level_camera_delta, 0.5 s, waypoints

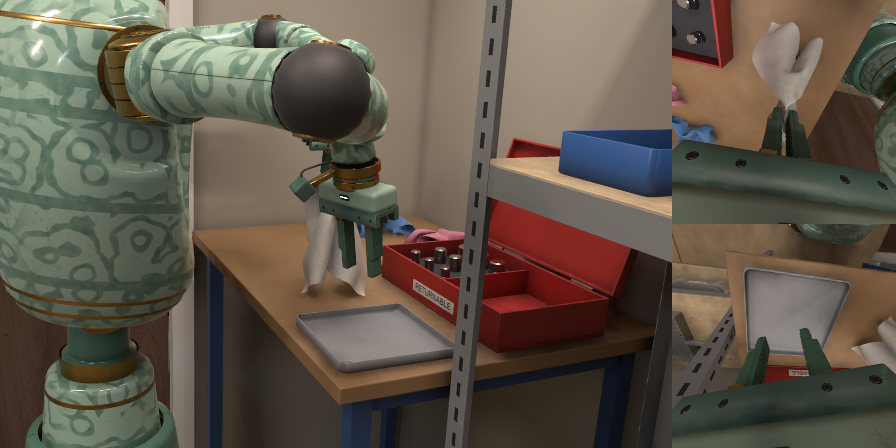R 51 313 997, 12 99 12, -69 -1 72, 40. L 1 253 1268, -9 97 23, -92 0 -40, 6. Base. Camera 449, 1 25 97, 100 -5 0

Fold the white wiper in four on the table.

R500500500 L482551538500500500499 B500500500
